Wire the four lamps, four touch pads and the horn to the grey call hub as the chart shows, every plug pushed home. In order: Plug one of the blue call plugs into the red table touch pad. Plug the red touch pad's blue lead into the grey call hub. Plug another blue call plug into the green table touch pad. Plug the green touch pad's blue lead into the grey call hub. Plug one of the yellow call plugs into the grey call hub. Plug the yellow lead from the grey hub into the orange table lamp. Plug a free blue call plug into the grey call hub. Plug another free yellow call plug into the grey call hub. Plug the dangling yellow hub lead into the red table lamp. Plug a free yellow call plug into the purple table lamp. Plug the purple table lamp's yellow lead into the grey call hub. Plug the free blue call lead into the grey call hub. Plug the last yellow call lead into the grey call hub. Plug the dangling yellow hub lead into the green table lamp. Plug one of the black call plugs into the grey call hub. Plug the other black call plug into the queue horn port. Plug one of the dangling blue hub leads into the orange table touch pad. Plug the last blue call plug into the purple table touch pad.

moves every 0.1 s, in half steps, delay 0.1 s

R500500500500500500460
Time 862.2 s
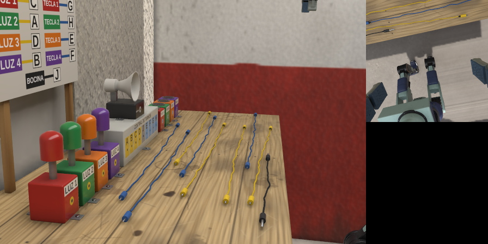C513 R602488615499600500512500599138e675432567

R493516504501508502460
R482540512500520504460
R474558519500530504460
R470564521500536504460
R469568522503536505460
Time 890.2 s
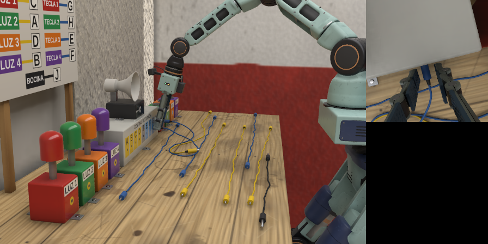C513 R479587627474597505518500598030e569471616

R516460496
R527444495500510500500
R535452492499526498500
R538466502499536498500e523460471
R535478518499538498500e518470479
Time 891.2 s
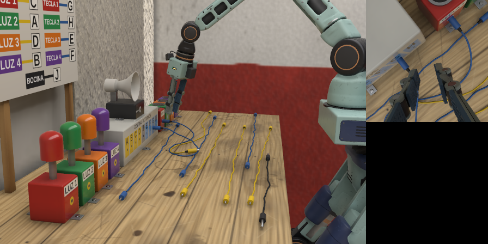C513 R491573636479597516562500579029e577458608

R505504552500538500500
R506504553502540499500
R506504553502538499500
R505504552500538500500
R505506554500538500500
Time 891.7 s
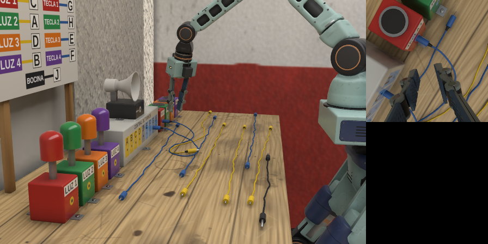C513 R493574649486597521584500555030e573461608

R505506554502538499500
R505508550502538499500
R505508552503538501500
R506512553501538502500
R505518552500540500500
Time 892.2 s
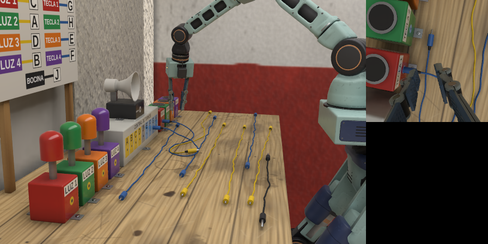C513 R494576664495597525598500518029e566470611

R504524548502538499500
R502530542502532499500
R504532541500526500500
R504526532500518500500
R503512514
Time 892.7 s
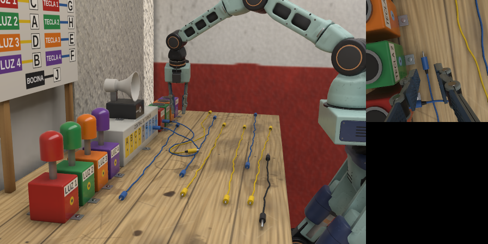C513 R495583676504597525599500488029e561482615

hold
R500500500
hold
R496512502501500502492e501506506
R494530501e497518511
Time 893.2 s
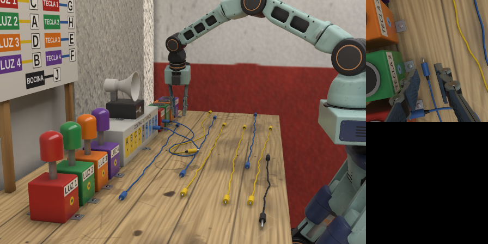C513 R496584677504597525599500486029e561482615

R491544500
R494542501
R497534499500500500500
R500524500
R500518500
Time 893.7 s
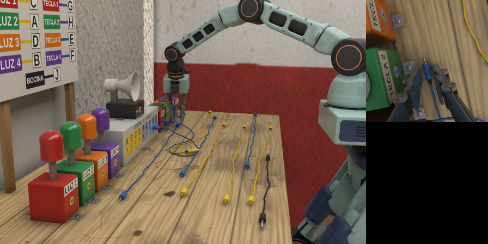C513 R494594678503597526599500486022e558489617

hold
hold
R499498498500500500478
hold
R500500500
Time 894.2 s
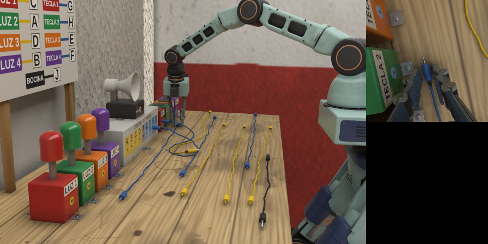C513 R494595677503597526599500486017e558489617

hold
hold
hold
hold
hold
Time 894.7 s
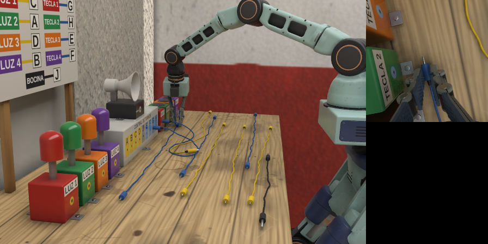C513 R494595678503597526599500486012e558489617

R501480502500498500500
R503462501500494500500
R504464500500480500500
R507482501500468500500
R505488502500462500500
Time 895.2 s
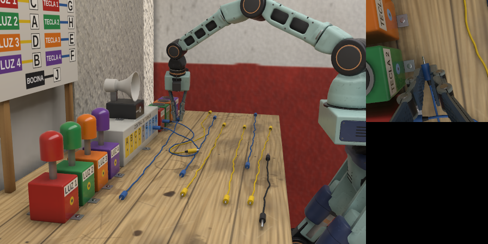C513 R495589678500597526600500500012e562483617

R505488502500462500500
R505488502500462500500
R506488503498462501500
R506488503498462501500
R508488502500462500500
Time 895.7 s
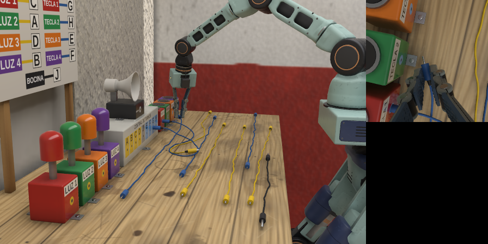C513 R497586679491597524594500535012e569477621

R508490502500462500500
R506490503498462501500
R507488505498462501500
R507488505500460500500
R509490504500462500500e535498526
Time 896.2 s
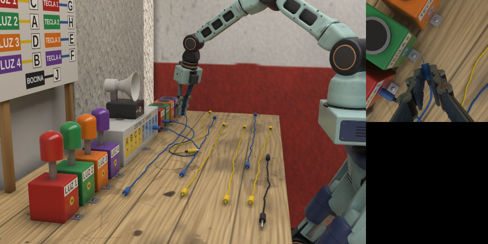C513 R499583679483597519575500566012e577474626

R509492504500462500500e536502528
R507492505498462501500
R507492505498462501500
R506494506501462502500
R504500507501462502500
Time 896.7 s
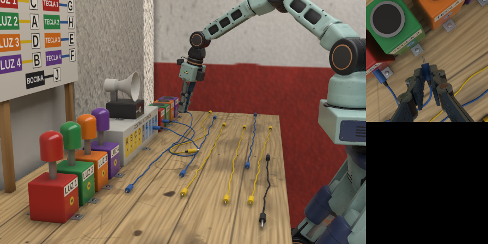C513 R501581681477597512547500588012e586476633

R501506506500462500500
R496512505500462500500
R489524504500470500500
R481534503500482500500
R473530505501490502500
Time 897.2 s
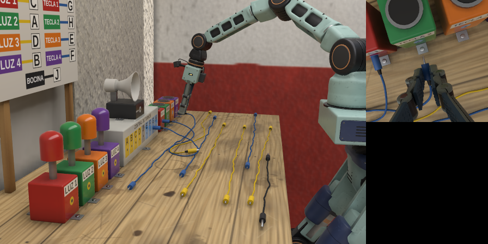C513 R499586682475597505520500598012e586484639

R472516506
R480506504
hold
hold
hold
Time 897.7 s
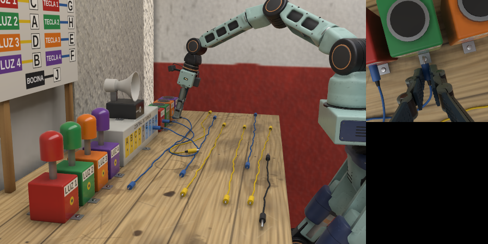C513 R495589683474597505518500598012e583488639

R497498499499498498500
R496496500498496496500
R489498501
R486500503
R481500503
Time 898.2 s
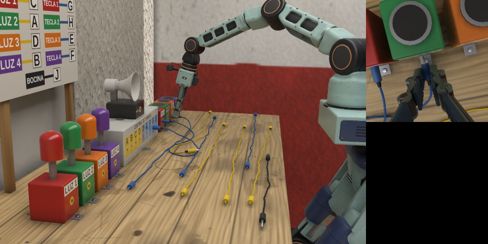C513 R493588683476597503516501599012e582490639

R480500504
R475498505
R473498505
R475498505
hold
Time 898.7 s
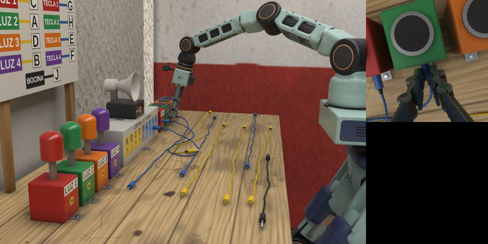C513 R490588684478597503516501599012e577494638

R494500501
R500500500
R502498499502500504500
R504498498
hold
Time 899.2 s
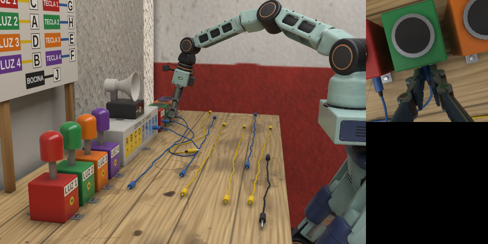C513 R490588684476597504517500599012e578493638

hold
R502498499500500500517
hold
hold
hold
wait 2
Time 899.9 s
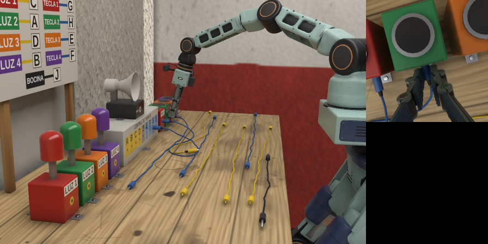C513 R490588684476597504517500599016e578493638

hold
hold
R502496499
R511474499
R522448495500498500500
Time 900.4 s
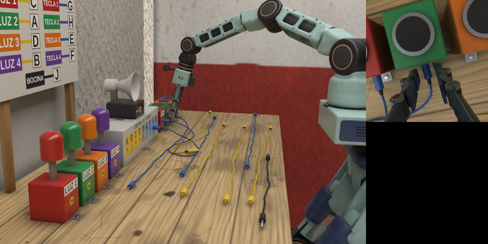C513 R490587684476597504517500599029e578492638

R541432482500488500500e548442501
R549436464499480498500e559438500
R533456436497476499500
R509478408497474499500
R492494397499474498500
